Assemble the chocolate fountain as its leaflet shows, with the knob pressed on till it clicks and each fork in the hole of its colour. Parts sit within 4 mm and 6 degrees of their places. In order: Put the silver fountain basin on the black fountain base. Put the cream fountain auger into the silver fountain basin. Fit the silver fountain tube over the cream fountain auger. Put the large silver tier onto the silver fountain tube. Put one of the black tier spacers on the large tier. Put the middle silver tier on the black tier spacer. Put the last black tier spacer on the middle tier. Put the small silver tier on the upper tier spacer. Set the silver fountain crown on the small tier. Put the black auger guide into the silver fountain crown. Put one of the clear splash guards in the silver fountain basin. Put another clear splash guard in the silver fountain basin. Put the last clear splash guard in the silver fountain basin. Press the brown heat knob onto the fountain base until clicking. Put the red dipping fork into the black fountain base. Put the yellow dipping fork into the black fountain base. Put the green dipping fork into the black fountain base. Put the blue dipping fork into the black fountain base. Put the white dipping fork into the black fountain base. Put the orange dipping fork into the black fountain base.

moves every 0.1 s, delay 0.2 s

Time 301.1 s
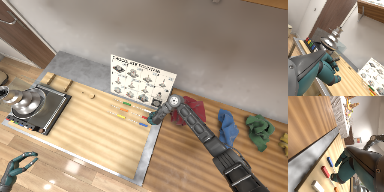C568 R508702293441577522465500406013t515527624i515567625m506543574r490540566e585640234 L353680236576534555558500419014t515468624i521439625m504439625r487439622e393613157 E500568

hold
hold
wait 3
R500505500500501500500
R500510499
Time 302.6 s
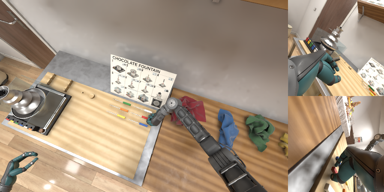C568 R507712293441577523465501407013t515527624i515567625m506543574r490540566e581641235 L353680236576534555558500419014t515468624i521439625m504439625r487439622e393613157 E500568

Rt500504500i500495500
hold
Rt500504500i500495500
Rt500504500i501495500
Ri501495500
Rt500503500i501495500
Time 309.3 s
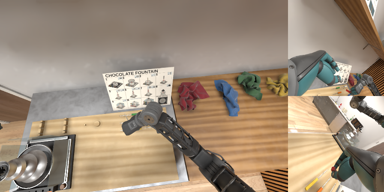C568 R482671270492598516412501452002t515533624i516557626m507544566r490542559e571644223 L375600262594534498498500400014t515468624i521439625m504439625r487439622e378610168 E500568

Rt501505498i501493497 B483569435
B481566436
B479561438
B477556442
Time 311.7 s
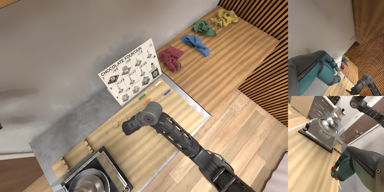C568 R484667267492598515413501450002t516534624i516558626m507544565r490542558e574641222 L377597257594534500500500400014t515468624i521439625m504439625r487439622e382606163 E500568

E568500
E600500
E624500
E636500
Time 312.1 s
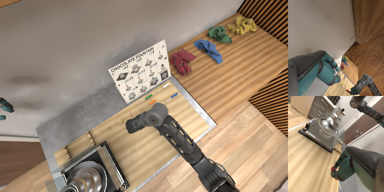C568 R489671272494598516408501461002t516534624i516558626m507544565r490542558e573644216 L382600274593534489488500401014t515468624i521439625m504439625r487439622e376610181 E510568

E635500
E619500
E590500
E554500
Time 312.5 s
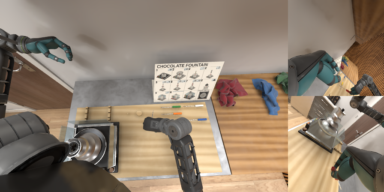C568 R513671272503598517401501515002t516534624i516558626m507544565r490542558e555644180 L423600330574534441438500422014t515468624i521439625m504439625r487439622e369610254 E546568

hold
hold
hold
hold
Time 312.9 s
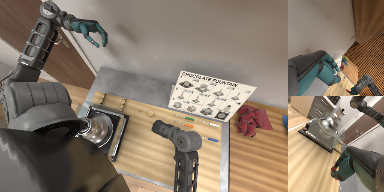C568 R524669270508598515410501544002t516534624i516558626m507544565r490542558e537642170 L456598352553534422417500444014t515468624i521439625m504439625r487439622e381608296 E557568

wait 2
R495501498499501501500
R488502495498503501500
R479504492496506502500
R471507489495508503500
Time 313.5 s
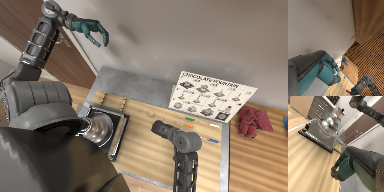C568 R523669269508599514411500546002t516534624i516558626m507544565r490542558e536643169 L457598353552534421417500445014t515468624i521439625m504439625r487439622e382608297 E557568

R464508484494510504500
R460507477493512505500e469504478
R460506471493512506500
R461506467493512507500t500508498i501492498
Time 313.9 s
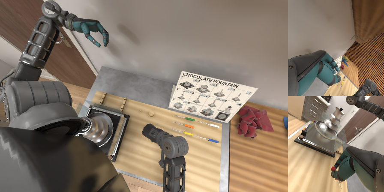C568 R507672261503600504420500560002t515534624i516558626m507544565r490542558e525645161 L457598353552534421417500445014t515468624i521439625m504439625r487439622e382608297 E557568

R465505465493512507500t500509497i502491497m500500499r500500499
R465503464494512507500t500511497i502489496m500500498e471491461
R464502465494512507500t501512496i502488495r500501498e470487460
R463501465494512507500t501510497i501490496e472484461
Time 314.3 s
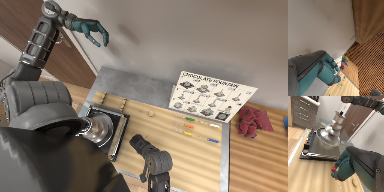C568 R492674247494600495430499572002t515534624i516557626m507545565r490542557e516644150 L457598353552534421417500445014t515468624i521439625m504439625r487439622e382608297 E557568

R463499468495512507500t501509497i501492497e473481462
R461497470495512508500t501507498i501493498e472478463
R458496472495511509500t501506498i501494498e472475466
R456496475496511508500m500500501r500499501
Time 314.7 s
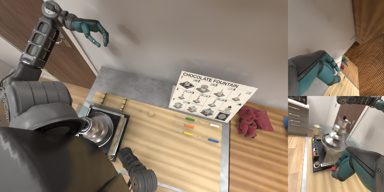C568 R473673230480597489446499584001t515534624i516558625m507545563r490543556e500634129 L457598353552534421417500445014t515468624i521439625m504439625r487439622e382608297 E557568

R455494479496512508500
R454493482496513509500r500499502
R453493487497513510500
R451492491498513510500e478474485
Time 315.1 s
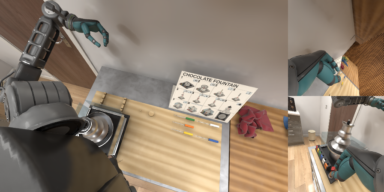C568 R453670221465593488463498593002t515534624i516558625m507545564r490542557e489622116 L457599353552534421417500445014t515468624i521439625m504439625r487439622e382608297 E557568

R452491497498513510500e488484491
R452491502498513510500i501493498m500500501e496495497
R454491509499514511500t501508498i501492498m499500500r500500499e492497502
R456491515500514511500t502510497i502490497m500500499e485498507
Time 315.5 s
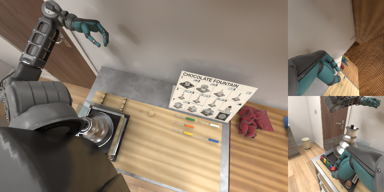C568 R433666218451587492479497598002t515534624i516558625m507545564r490542558e483615112 L457598353552534421417500445014t515468624i521439625m504439625r487439622e382608297 E557568

R459491521500514511500t502511497i502489496r500501499e482501512
R462492527501514511500t501506499i501493498r500501499e478500516
R465493532501515511500i501494498e475500520
R467494535501514511500t501507498i501493498e474500523
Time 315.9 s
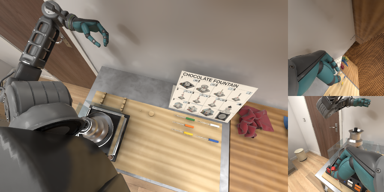C568 R414661226437577503501497600001t515534624i516557626m507545564r490543557e477614115 L457598353552534421417500445014t515468624i521439625m504439625r487439622e382608297 E557568

R473496536502513510500t501509497i501491497e477502525
R478497533502511508500t501511497i501490497e483504524
R487502521502507505500t502512496i502488496e492506517
R495505509t502510497i502490497m500501499e500506508
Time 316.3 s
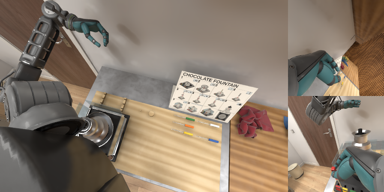C568 R400658241427566518521496598001t515534624i516558626m507545563r490543556e466615125 L457598353552534421417500445014t515468624i521439625m504439625r487439622e382608297 E557568

Rt501508498i501491497
R500502500t501505499i500494498
R500501500m500499501r500499501
Rt501506498i501494498m500499502
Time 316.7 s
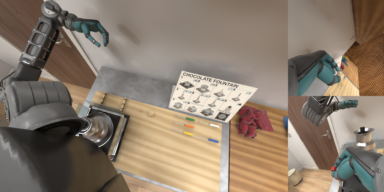C568 R397660245426564522525496597002t515534624i516558626m507545563r490543556e464617130 L457598353552534421417500445014t515468624i521439625m504439625r487439622e382608297 E557568

hold
hold
hold
R500500500499501500500
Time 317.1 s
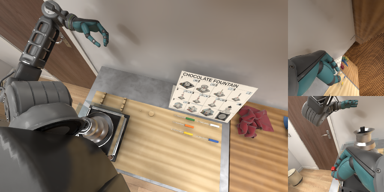C568 R397660245426564522525496597002t515534624i516558626m507544564r490542557e464617130 L457598353552534421417500445014t515468624i521439625m504439625r487439622e382608297 E557568

R500501500
R499501500498502500500
R500502500498502499500e495495500
R499502500e500501501
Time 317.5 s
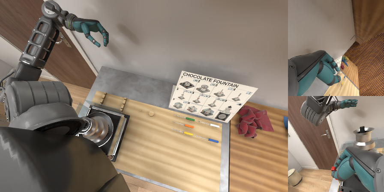C568 R397660245427564522527497596002t515534624i516558626m507544564r490542557e462615130 L457598353552534421417500445014t515468624i521439625m504439625r487439622e382608297 E557568

R500502500e504505501
R500501500e503503501
Re501501500
hold
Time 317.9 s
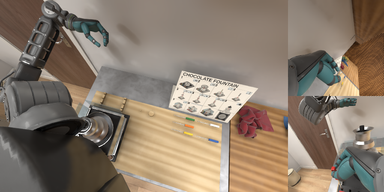C568 R397661245427565522527498596002t515534624i516558626m507544564r490542557e463616130 L457598353552534421416500445014t515468624i521439625m504439625r487439622e382608297 E557568

hold
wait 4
R500500501
R500501501
hold
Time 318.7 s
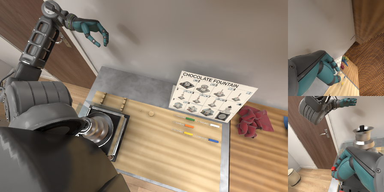C568 R397661245427565522527498596002t515534624i516558626m507544564r490542557e463616130 L457598353552534421417500445014t515468624i521439625m504439625r487439622e382608297 E557568

R501502500
R501503500
R500504500
R500503500
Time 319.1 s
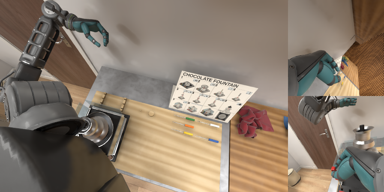C568 R397661245427565522527498596002t515534624i516558626m507544564r490542557e463616131 L457598353552534421417500445014t515468624i521439625m504439625r487439622e382608297 E557568

R500502500
hold
hold
hold
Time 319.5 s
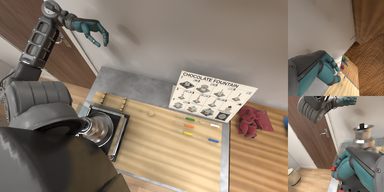C568 R397663245427565522527498596002t515534624i516558626m507544564r490542557e463617131 L457598353552534421417500445014t515468624i521439625m504439625r487439622e382608297 E557568

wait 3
R500502500500501500500
R499504499501501500500
R499508498
R499513498501500499500
R499515498
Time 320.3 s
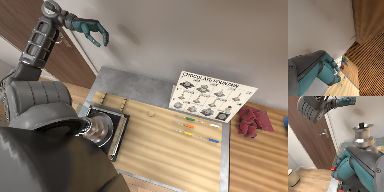C568 R397664245427565523528497596002t515534624i516558626m507544564r490542557e463616131 L457598353552534421417500445014t515468624i521439625m504439625r487439622e382608297 E557568

R499514497501500500500
R500511498
R500507499
R500503500
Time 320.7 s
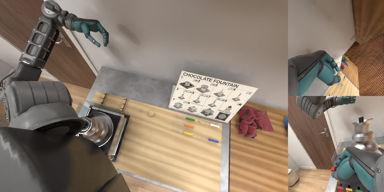C568 R397670244428565524528496596002t515534624i516558626m507544564r490542557e464617131 L457598353552534421417500445014t515468624i521439625m504439625r487439622e382608297 E557568

hold
hold
hold
hold
Rt500503499i500497499
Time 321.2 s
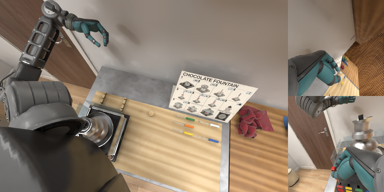C568 R397671244428565524528496596002t515534624i516558626m507544564r490542557e464618132 L457598353552534421417500445014t515468624i521439625m504439625r487439622e382608297 E557568

Rt501500500i500499500
Rt500498500i500502500
Rt500496500i499504500
Rt500494500i499508499m500500502r500499502
Rm500501504r500499505
Rt500498501i500504500m499499507r500499505
